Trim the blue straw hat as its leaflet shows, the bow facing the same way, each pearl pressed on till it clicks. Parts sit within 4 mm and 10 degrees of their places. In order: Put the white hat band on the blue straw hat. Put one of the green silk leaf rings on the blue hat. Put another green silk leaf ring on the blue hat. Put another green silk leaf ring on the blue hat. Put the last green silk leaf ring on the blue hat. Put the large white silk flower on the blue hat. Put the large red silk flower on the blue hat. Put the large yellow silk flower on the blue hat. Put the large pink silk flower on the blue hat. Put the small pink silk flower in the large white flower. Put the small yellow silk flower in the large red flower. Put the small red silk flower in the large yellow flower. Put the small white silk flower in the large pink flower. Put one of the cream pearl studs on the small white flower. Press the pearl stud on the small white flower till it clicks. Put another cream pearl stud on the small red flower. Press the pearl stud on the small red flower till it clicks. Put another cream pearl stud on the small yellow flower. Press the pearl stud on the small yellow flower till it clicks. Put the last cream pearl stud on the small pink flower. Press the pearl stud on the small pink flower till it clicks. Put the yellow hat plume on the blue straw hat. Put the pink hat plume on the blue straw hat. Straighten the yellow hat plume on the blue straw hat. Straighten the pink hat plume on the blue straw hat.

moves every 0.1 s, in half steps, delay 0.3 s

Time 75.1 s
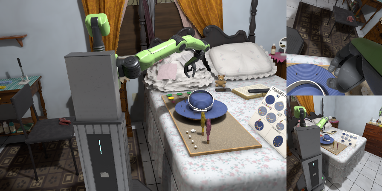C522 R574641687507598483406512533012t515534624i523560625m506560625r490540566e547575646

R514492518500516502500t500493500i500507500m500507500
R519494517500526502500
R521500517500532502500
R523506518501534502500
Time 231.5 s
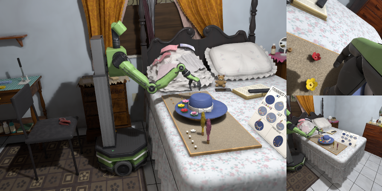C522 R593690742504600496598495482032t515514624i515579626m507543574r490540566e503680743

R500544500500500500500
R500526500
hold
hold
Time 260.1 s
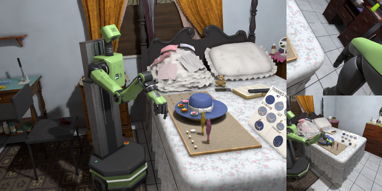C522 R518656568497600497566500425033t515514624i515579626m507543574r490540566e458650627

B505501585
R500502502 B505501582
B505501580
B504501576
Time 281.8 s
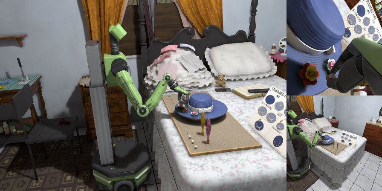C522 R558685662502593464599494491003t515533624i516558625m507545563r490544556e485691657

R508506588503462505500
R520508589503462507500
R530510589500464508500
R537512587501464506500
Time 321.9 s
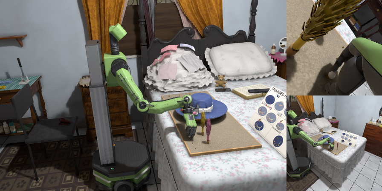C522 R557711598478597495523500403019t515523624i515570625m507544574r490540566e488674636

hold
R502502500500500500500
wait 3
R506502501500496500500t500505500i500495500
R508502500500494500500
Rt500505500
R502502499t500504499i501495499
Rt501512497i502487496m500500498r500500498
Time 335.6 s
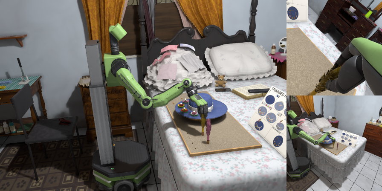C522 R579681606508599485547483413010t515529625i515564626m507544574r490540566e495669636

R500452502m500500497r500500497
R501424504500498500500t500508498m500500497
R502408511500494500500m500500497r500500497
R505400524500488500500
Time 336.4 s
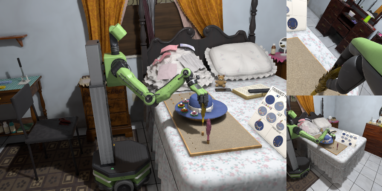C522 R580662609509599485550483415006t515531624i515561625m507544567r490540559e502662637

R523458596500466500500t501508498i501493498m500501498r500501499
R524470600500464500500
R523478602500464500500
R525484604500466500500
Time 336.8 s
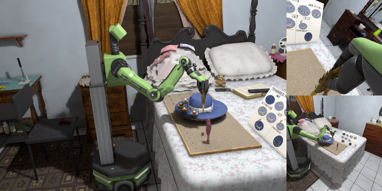C522 R584647623512598487565483426006t515532624i516561625m507544564r490542557e510657643

R524488606500466500500
R526490607500466500500
R526490607500466500500
R526488607500466500500
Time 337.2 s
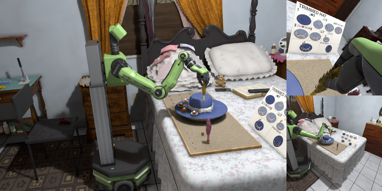C522 R589641643514598490581483445005t515532624i516561625m507545563r490542556e518657655

R524488606500466500500
R524490606500468500500
R526494607500468500500
R526502607500468500500
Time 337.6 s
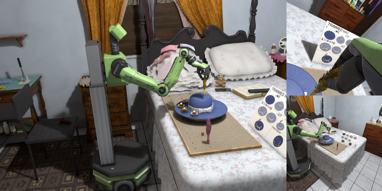C522 R594639665516598494593483466005t515533624i516560625m507545563r490542556e523657669

R524514606500470500500
R523534602502474499500
R522552591502476499500
R517570570500482500500
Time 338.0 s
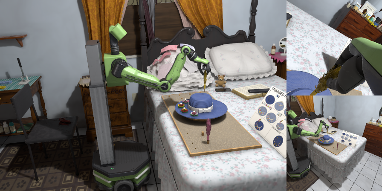C522 R600637686517599498598483489005t515533624i516560625m507545563r490542556e527654683

R511580550500488500500
R506574528
R503560513500498498500
R501532504
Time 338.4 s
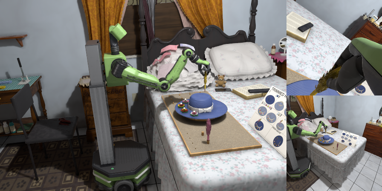C522 R604646704517599501598483505005t515533624i516560625m507545563r490542556e525658694

R500514502500500500500
hold
hold
R498512500502502499500
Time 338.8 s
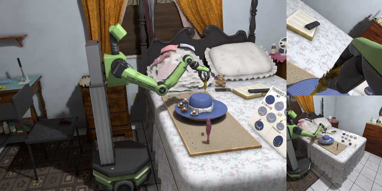C522 R605658708518598501598482508005t515533624i516560625m507545563r490542556e521666696

R496522499505504497500
R498530500
R500528500
R500530500
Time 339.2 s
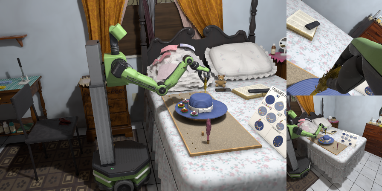C522 R605659708518598502598482507005t515533624i516560625m507545563r490542556e520666696

R500528500
R500518500
hold
hold
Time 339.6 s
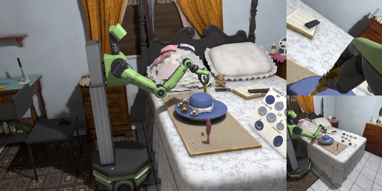C522 R605664708519598503598481506005t515533624i516560625m507545563r490542556e518670695

R500490500
R500480500
R500484500
hold
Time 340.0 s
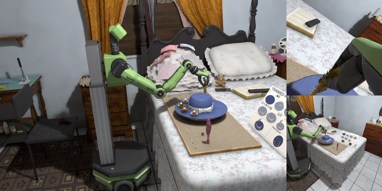C522 R605666708519598503598481506005t515533624i516560625m507545563r490542556e517671695

R500502500
hold
R500504500
R500512500502502500500
R502522499
R502530499502502500500
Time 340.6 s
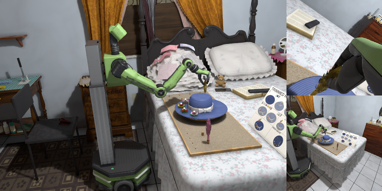C522 R605664708519598503598481506005t515533624i516560625m507545563r490542556e518670695

R500532500
R498530500t502506499i501493498r500501499
R500538500
hold
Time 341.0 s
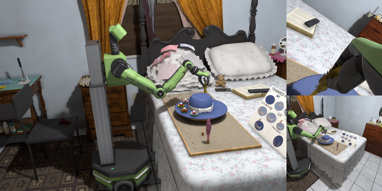C522 R605667708519598504598481504004t515533624i516560625m507545563r490542556e517671695

R502516500
hold
R500510500
R500508500
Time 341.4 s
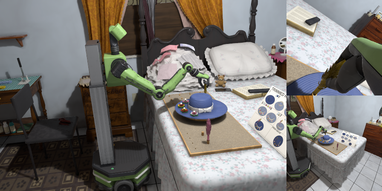C522 R605671708519598504598481504005t517533624i516561625m507545563r490543555e515674695

R500498500
R500486500
R500486500t499507498
hold
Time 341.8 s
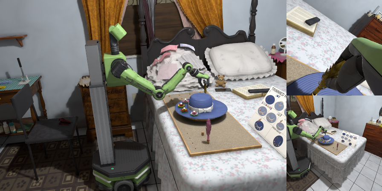C522 R605671708519598504598481504006t517532624i515561625m507545563r490543555e515674695

hold
hold
R504502501498498510500
R506504501496498518500
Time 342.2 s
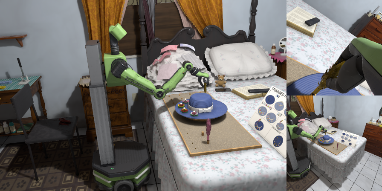C522 R605669708518598504598481504006t516532624i516561625m507545563r490543555e516672695

R506502501497498514500
hold
hold
hold
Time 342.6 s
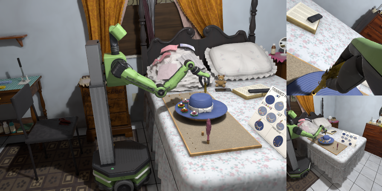C522 R606669708511599503599489505006t516532624i516561625m507545563r490543555e518669695

hold
hold
R499502498
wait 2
R500502500500500502500
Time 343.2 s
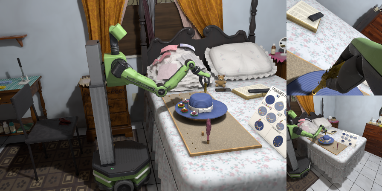C522 R606669708510599502599490505006t516532624i516561625m507545563r490543555e519668695

hold
R500504500
R500510498497498505500
R500518498495498511500
R500524500498498510500
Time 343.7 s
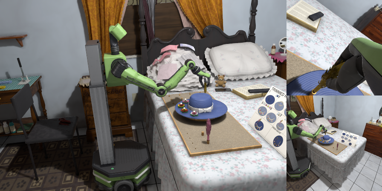C522 R605669708510600502599490505006t516532624i516561625m507545563r490543555e519668695

R500530500t499504499i501494499r500500501
R499534498t499505499m500500502r500499502
R500540498t499506498i501493498
R500534498t499507498i501491497
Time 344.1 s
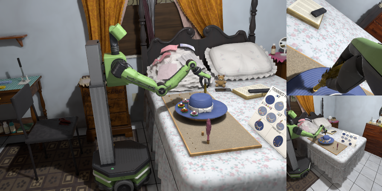C522 R605671708505600501600495507006t516532624i516561625m507545563r490543555e520667696

Rm499500500r500500499
Rt499508498
Rr500501499
hold
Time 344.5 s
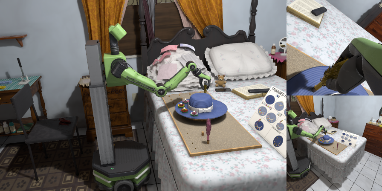C522 R605674708505600501600495506007t516531624i515562625m507545563r490542557e519668695

R500516500t499504499i501494498
R502510500t500501500i500499500r500499500
R502504500t500499500i500501500
Rt500497500i500502500
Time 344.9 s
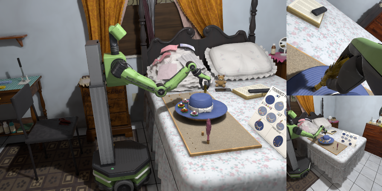C522 R605674708505600501600495506007t516532624i515562625m506545563r490543556e519668695

Rt500497500i500503500
hold
Rt500498500i500502500
Rt500499500
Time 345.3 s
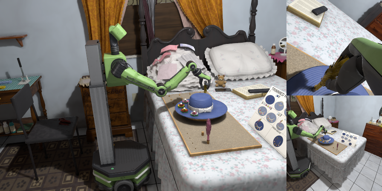C522 R606674708504600501600496507010t516530624i515564625m506545563r490542556e519668695

hold
R500498502t500497500i500503500m500500502r500499503
R501490504500498500500t499497500i500503500m500499506r500499505
R502480509t499497500i500503500r500498506
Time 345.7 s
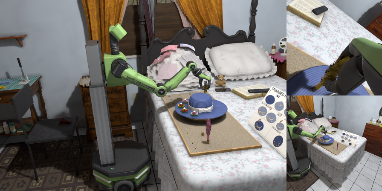C522 R606674708504600501600496507013t516527624i515566625m506545563r490542556e519668695

R502472509m500499509r500499506
R503468507500498498500m500500509r500499505
R501468504t500499500
R499478504498498500500m500501505
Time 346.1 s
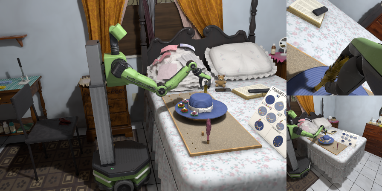C522 R606673708504600501600496507017t516525624i515570625m506544569r490541561e520667696

R500488500i500498500m500501503
Ri500497500
Rm500501500
Rm500501499
